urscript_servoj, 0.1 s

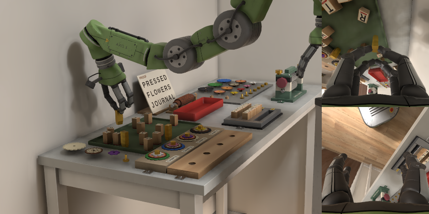R joints -10 -62 96 84 105 165 44, 341 -153 176, 0 0 -100, 34 94 0, 126, tips 18 -74 147, 18 74 147, -18 74 147, -18 -74 147. L joints 43 25 27 53 78 -146 -138, 500 477 93, 11 -32 -94, 94 33 0, 8, tips 18 11 146, 18 -13 147, -18 -6 146, -18 5 146. Torso joints 726. Base. Camera -1139 847 497, 93 -28 -24, -30 -95 -3
servoj([-0.1685, -1.0787, 1.6802, 1.4664, 1.8258, 2.8801, 0.7763]) # right
rq_move(0) # right
set_thumb([0.018, -0.074, 0.147]) # right
set_index([0.018, 0.074, 0.147]) # right
set_middle([-0.018, 0.074, 0.147]) # right
set_ring([-0.018, -0.074, 0.147]) # right
servoj([0.7428, 0.4403, 0.4727, 0.9214, 1.3699, -2.5556, -2.4096]) # left
rq_move(238) # left
set_thumb([0.018, 0.011, 0.146]) # left
set_index([0.018, -0.013, 0.147]) # left
set_middle([-0.018, -0.006, 0.146]) # left
set_ring([-0.018, 0.005, 0.146]) # left
set_torso([0.726])
set_base([0.000, 0.000, 0.0000])

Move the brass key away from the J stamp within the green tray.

servoj([-0.1670, -1.0779, 1.6789, 1.4667, 1.8270, 2.8797, 0.7756]) # right
servoj([0.7423, 0.4540, 0.3976, 0.9420, 1.3000, -2.4707, -2.4895]) # left
rq_move(254) # left
set_thumb([0.018, -0.003, 0.140]) # left
set_index([0.018, 0.007, 0.137]) # left
set_middle([-0.018, 0.010, 0.137]) # left
set_ring([-0.018, -0.012, 0.137]) # left
